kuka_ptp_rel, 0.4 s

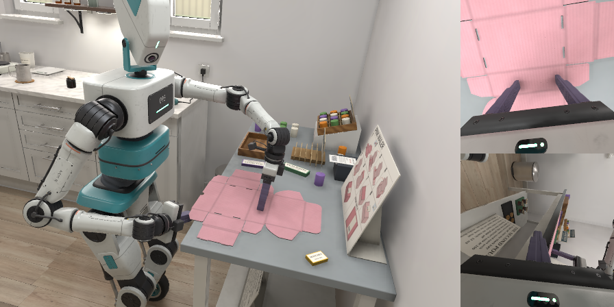R joints -29 23 -1 119 -90 59 -172, 306 -77 824, 33 89 -31, 10 29 95, 0. L joints 88 4 -101 57 -81 83 -129, 533 26 876, -10 0 -100, 0 100 0, 96. Torso joints 372. Base. Camera 623 -1055 1554, -19 89 -42, 97 24 7

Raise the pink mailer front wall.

R: PTP_REL {A1 1.97, A2 2.72, A3 -0.38, A4 8.39, A5 -3.02, A6 0.49, A7 11.09}
R: GRIP(0.3)
L: PTP_REL {A1 -0.01, A2 -0.03, A3 0.00, A4 -0.07, A5 0.01, A6 0.01, A7 -0.04}
L: GRIP(96.0)
